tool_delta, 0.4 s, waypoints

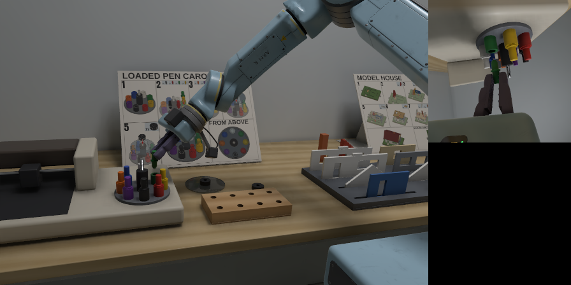R -111 234 689, -64 66 -40, 52 0 -85, 10. Camera 358, 1 29 96, 100 -4 0

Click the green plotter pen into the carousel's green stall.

R501500501500500500490
